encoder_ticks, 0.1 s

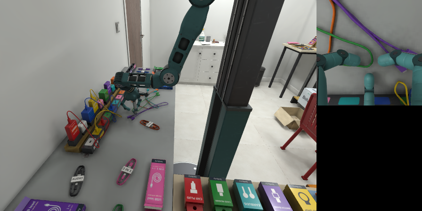R joints 11 11 75 -37 -101 -70, 392 -127 9, 0 0 -100, 56 83 0, 34, tips 0 -25 136, 22 13 136, -22 13 136. Torso joints 836. Base. Camera 210 721 580, 3 -85 -53, -100 -4 1
2173,2173,2905,1625,893,1254,34,0,-25,136,22,13,136,-22,13,136,836,0,0,2048

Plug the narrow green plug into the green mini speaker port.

2173,2167,2960,1618,854,1223,26,0,-19,136,18,11,136,-18,11,136,836,0,0,2048
